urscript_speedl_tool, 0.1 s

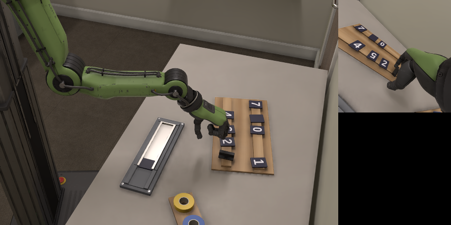R 121 870 904, 1 100 -1, 100 -1 -7, 35, tips 15 13 124, 15 81 125, 6 44 74, -10 40 66. Base. Camera 946, 0 65 76, 100 1 0

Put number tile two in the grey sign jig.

speedl(in_tool([0.053, 0.144, 0.000, -0.02, -0.09, -0.22]), a=5)
rq_move(164)
set_thumb([0.000, 0.000, 0.000])
set_index([0.000, 0.000, 0.000])
set_middle([0.000, 0.000, 0.000])
set_ring([0.000, 0.000, 0.000])
set_base([0.000, 0.000, 0.00])
